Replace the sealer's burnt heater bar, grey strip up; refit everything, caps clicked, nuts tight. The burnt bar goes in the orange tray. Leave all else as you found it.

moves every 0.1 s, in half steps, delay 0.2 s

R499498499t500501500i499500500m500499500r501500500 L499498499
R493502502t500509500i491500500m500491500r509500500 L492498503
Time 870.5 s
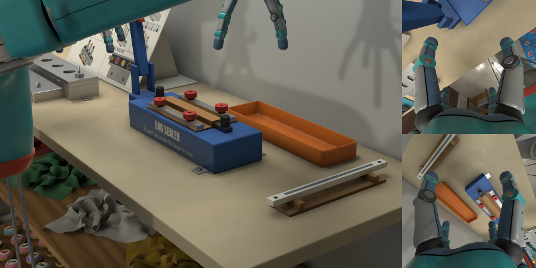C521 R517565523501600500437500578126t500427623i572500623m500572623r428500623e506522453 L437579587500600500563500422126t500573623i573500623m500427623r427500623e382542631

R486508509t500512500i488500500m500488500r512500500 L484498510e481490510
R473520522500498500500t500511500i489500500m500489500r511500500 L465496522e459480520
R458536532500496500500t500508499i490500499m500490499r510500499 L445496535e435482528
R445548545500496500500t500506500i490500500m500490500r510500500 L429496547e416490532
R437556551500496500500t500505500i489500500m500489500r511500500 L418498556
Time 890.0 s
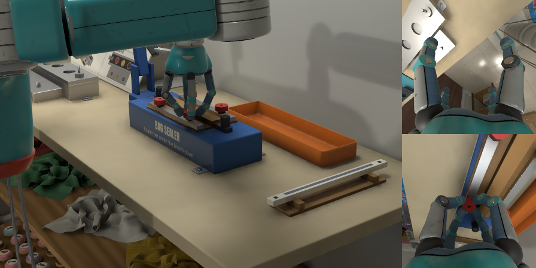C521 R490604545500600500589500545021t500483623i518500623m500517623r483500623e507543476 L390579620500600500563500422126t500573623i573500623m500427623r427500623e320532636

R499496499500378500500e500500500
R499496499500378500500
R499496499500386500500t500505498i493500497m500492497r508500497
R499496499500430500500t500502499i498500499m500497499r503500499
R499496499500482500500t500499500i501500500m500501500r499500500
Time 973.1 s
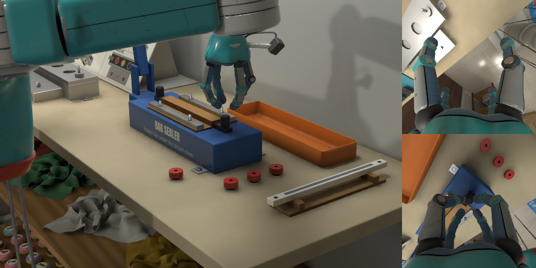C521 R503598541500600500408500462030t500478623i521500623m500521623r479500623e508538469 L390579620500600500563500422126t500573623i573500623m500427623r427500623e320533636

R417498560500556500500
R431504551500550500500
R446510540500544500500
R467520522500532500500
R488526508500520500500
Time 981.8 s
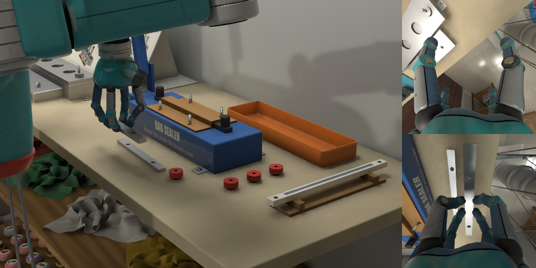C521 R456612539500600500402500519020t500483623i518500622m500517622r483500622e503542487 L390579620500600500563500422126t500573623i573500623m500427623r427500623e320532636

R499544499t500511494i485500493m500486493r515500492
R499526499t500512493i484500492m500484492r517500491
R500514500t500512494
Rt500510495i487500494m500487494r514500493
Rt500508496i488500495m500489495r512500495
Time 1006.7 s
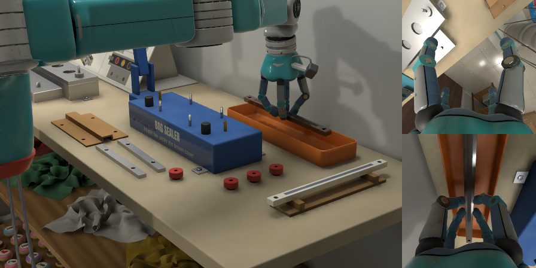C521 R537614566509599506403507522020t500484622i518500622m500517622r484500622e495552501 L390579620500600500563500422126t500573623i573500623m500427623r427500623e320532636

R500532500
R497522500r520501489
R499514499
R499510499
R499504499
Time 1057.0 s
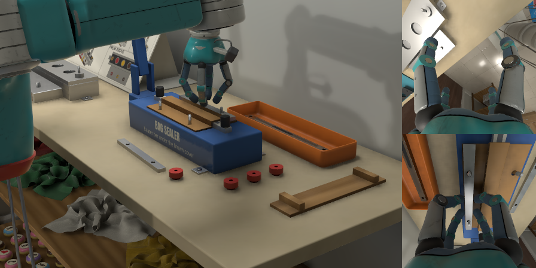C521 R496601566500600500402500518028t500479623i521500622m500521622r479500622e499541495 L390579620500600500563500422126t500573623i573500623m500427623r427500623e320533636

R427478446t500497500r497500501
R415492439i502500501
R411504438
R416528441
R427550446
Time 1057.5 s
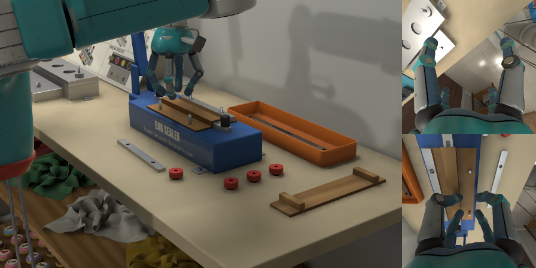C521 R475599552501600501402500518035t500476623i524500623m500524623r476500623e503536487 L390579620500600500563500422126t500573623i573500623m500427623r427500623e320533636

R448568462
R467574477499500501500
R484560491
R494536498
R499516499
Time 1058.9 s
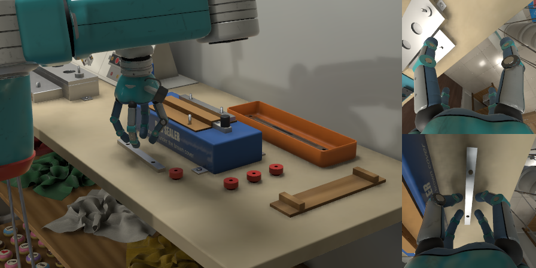C521 R465618545500600500402500519035t500476623i524500623m500524623r476500623e504546487 L390579620500600500563500422126t500573623i573500623m500427623r427500623e320532636

R497528500501506499500
R500524500501504499500
R500518500t500503500i496500500m500496500r504500500
R499508499t500504500i495500500m500495500r505500500
R499502499i495500500m500495500
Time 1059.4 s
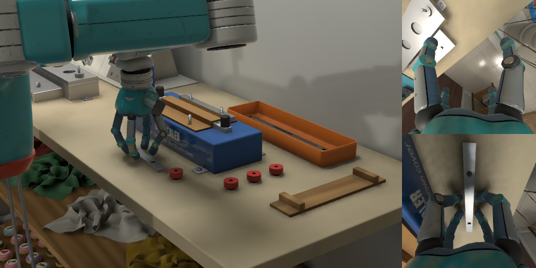C521 R465624545500600500403500524033t500477623i523500623m500523623r477500623e503549488 L390579620500600500563500422126t500573623i573500623m500427623r427500623e320532636

Rt500504500i495500500m500495500r505500500
Rt500504500i495500500m500495500r505500500
Rt500504500i495500500m500494500r505500500
Rt500502499i495500498m500495498r504500498
Rt500507496i488500494m500488494r511500494
Rt500511494i481500490m500481490r518500490
R499498499t500512493i481500489m500481489r519500489
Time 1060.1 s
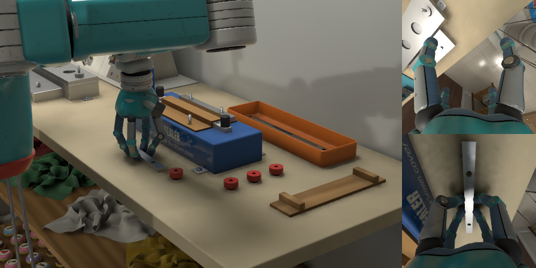C521 R465624545500600500403500524023t500482623i518500623m500518623r482500623e503550488 L390579620500600500563500422126t500573623i573500623m500427623r427500623e320532636

R499488499t500511494i482500490m500482490r518500490
R499474499i483500491
R500448500500498500500
R503424503
R512408508500498500500
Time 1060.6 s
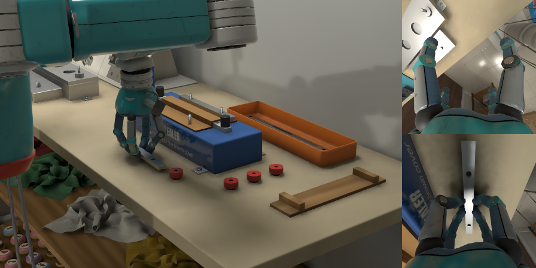C521 R465621545500600500403500524020t500483622i517500622m500517622r483500622e503547487 L390579620500600500563500422126t500573623i573500623m500427623r427500623e320532636

R521404513500496500500
R537420525500496500500
R550444537500496500500
R559476542
R556500542500496500500
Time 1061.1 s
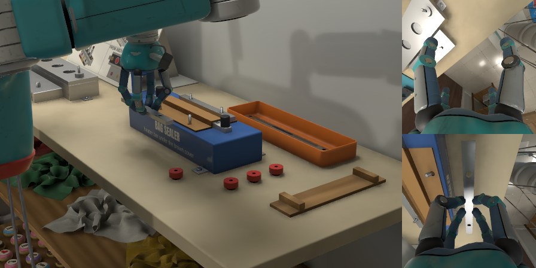C521 R471600550500600500402500521020t500483622i517500622m500517622r483500622e503536486 L390579620500600500563500422126t500573623i573500623m500427623r427500623e320532636

R537516527
R516518512
R504512501
hold
R500498500
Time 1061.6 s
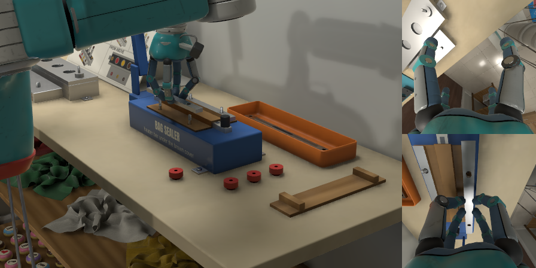C521 R482602557500600500402500519020t500483622i517500622m500517622r483500622e502539489 L390579620500600500563500422126t500573623i573500623m500427623r427500623e320532636

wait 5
R499498499
R499502499
R499506499
R499508499
R499508499
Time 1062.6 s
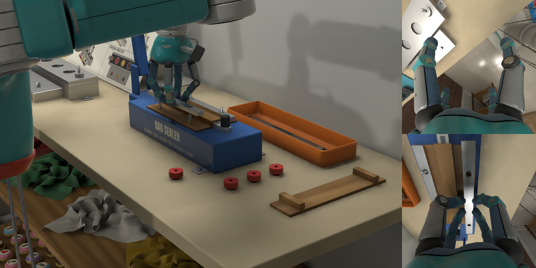C521 R482603557500600500402500519020t500483622i517500622m500517622r483500622e502539489 L390579620500600500563500422126t500573623i573500623m500427623r427500623e320532636

R499506499
R499506499
R499508499
R499508499
R499508499
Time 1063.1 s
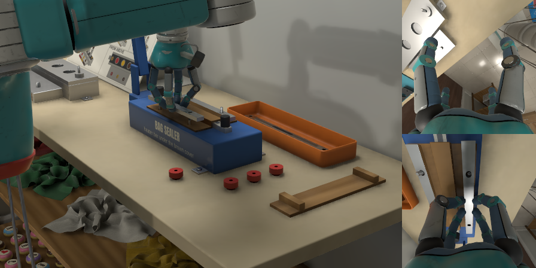C521 R482605557500600500402500519020t500483622i517500622m500517622r483500622e503541489 L390579620500600500563500422126t500573623i573500623m500427623r427500623e320532636

R499506499
R499506499
R499508499
R497506500
Ri483499491m499482491r518499491
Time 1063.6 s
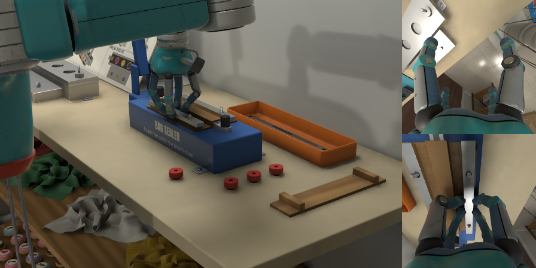C521 R482608557500600500402500519020t500483622i517500622m500517622r483500622e503542489 L390579620500600500563500422126t500573623i573500623m500427623r427500623e320532636

R499496499i483499491m499483491r518499491
Ri483499491m499483491r518499491
Ri483499491m499483490r518499490
Ri483499491m499483490r518499490
Ri483499491m499483490r518499490
Ri483499491m498483491r518499490
Rt500507497i489499495m499488495r512499495
Rt500502499i497500499m500497499r503500499
Rt500499500i501500500m500501500r499500500
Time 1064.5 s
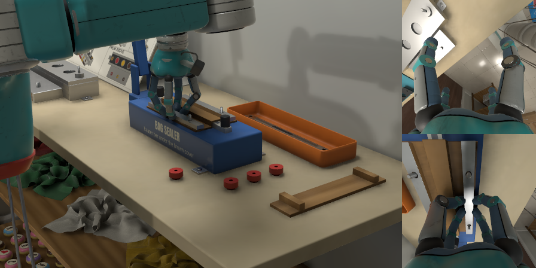C521 R482608557500600500402500519021t500483622i517500622m500517622r483500622e503543489 L390579620500600500563500422126t500573623i573500623m500427623r427500623e320532636

R500494500t500498500i502500500m500502500r498500500
R500488500
R499478499
R501466496500494500500m500500499
R511454491500472500500
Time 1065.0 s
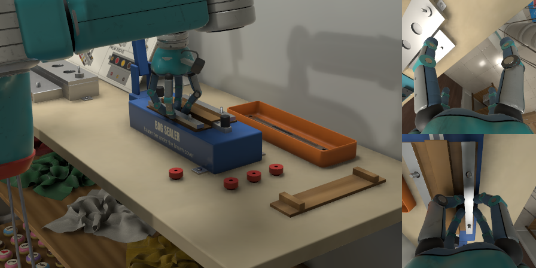C521 R482606557500600500402500519026t500480622i520500623m500520623r480500623e503541489 L390579620500600500563500422126t500573623i573500623m500427623r427500623e320532636

R527452478500452500500t500496500i505500500m500504500r495500500
R551466460500442500500t500496501m500505501
R572482443500440500500t500496501m500505501
R582492434500442500500t500497501
R584496432500442500500
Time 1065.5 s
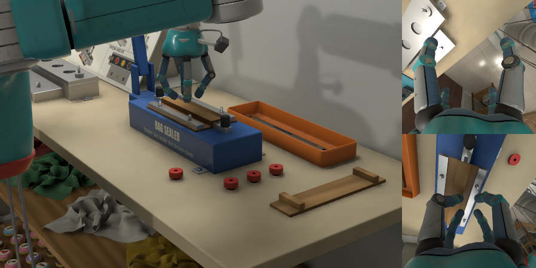C521 R492597549500600500402500478033t500477623i523500623m500523623r477500623e506537479 L390579620500600500563500422126t500573623i573500623m500427623r427500623e320532636

R586496432500442500500i501500500r499500500
R585498434500442500500
R584498435501442499500
R581506438501440499500
R569524446500438500500
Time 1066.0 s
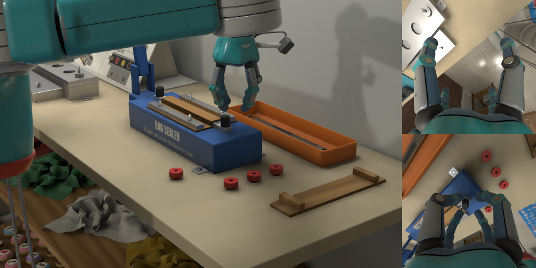C521 R515597531500600500427500432036t500475623i525500623m500525623r475500623e509538460 L390579620500600500563500422126t500573623i573500623m500427623r427500623e320532636

R553546458500436500500
R534566474501440499500
R518570486501448499500
R505554494500464500500
R500532497500480500500e500510503
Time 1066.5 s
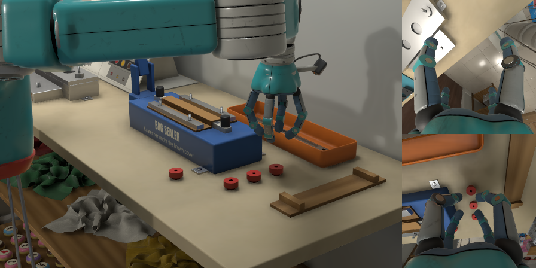C521 R528611522500600500472500404036t500475623i525500623m500525623r475500623e510545453 L390579620500600500563500422126t500573623i573500623m500427623r427500623e320532636

R499512499500492500500
hold
hold
hold
hold
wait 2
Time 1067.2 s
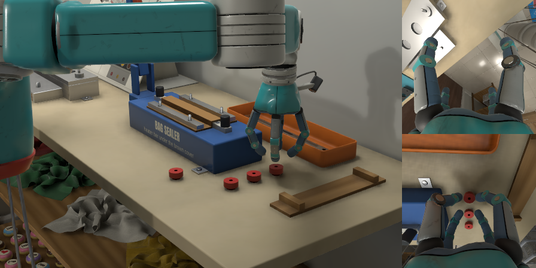C521 R528615521500600500482500402036t500475623i525500623m500525623r475500623e510547453 L390579620500600500563500422126t500573623i573500623m500427623r427500623e320532636

R500504500501500499500
R500512497
R500524497
R499528499
R499524499
R499514499t500504500i497500500m500496500r503500500
R499506499t500505500i496500500m500495500r504500500
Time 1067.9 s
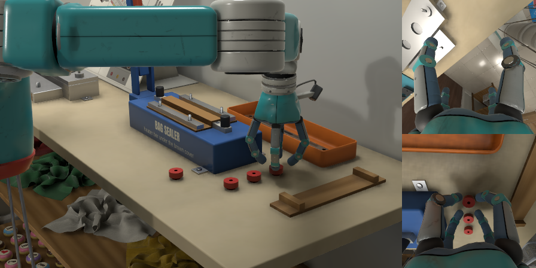C521 R528621521500600500482500402036t500475623i525500623m500525623r475500623e510550454 L390579620500600500563500422126t500573623i573500623m500427623r427500623e320532636

R500502500t500505500
Rt500505500i496500500m500495500r504500500
Rt500505500i496500500m500495500r504500500
Rt500505500i496500500m500495500r504500500
Rt500501500i496500500m500499500r504500500
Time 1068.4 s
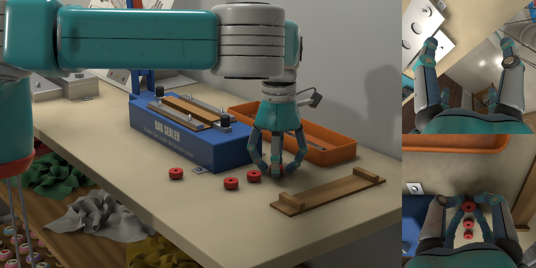C521 R529623521500600500482500402025t500481623i521500623m500519623r479500623e510551454 L390579620500600500563500422126t500573623i573500623m500427623r427500623e320532636

Ri496500500r499500500
Ri496500500m500500499r499500500
Rt500504498i498500499m500494498r504500498
Rt500508497i494500497m500489496r511500496
Rt500509496i493500496m500488495r512500495
Rt500508497i492500496r510500496
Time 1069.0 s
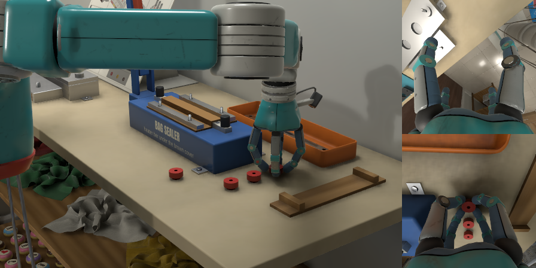C521 R529623521500600500482500402021t500483623i517500623m500518623r481500623e510551454 L390579620500600500563500422126t500573623i573500623m500427623r427500623e320532636

R499496499
R499484499
R499470499500494500500
R497446500500468500500
R493428505500440500500
